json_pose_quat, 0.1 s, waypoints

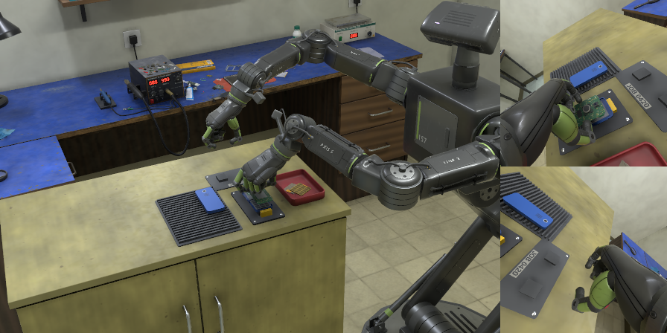R 573 -354 65, 1 1 -100, 100 -2 1, 25, tips 17 19 107, 17 75 108, 6 43 74, -10 40 66, -21 39 59. L 572 -123 43, -1 -24 -97, -100 4 0, 24, tips 17 -20 107, 17 -73 108, 6 -45 65, -10 -42 57, -22 -41 52. Base. Camera 1102 1204 918, -32 -81 -49, -92 39 -5
{"right": {"position": [0.573, -0.354, 0.065], "rotation": [0.002, -0.712, -0.702, -0.007], "gripper": 0.025, "thumb": [0.017, 0.019, 0.107], "index": [0.017, 0.075, 0.108], "middle": [0.006, 0.043, 0.074], "ring": [-0.010, 0.040, 0.066], "little": [-0.021, 0.039, 0.059]}, "left": {"position": [0.572, -0.123, 0.043], "rotation": [0.085, 0.689, -0.715, 0.083], "gripper": 0.024, "thumb": [0.017, -0.020, 0.107], "index": [0.017, -0.073, 0.108], "middle": [0.006, -0.045, 0.065], "ring": [-0.010, -0.042, 0.057], "little": [-0.022, -0.041, 0.052]}, "base": [0.000, 0.000, 0.000]}

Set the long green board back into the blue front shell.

{"right": {"position": [0.573, -0.355, 0.065], "rotation": [0.001, -0.713, -0.701, -0.006], "gripper": 0.026, "ring": [-0.010, 0.041, 0.065], "little": [-0.022, 0.039, 0.059]}, "left": {"position": [0.572, -0.134, 0.031], "rotation": [0.081, 0.694, -0.711, 0.078], "gripper": 0.009, "thumb": [0.017, -0.024, 0.106], "index": [0.017, -0.068, 0.107], "middle": [0.006, -0.045, 0.064]}}
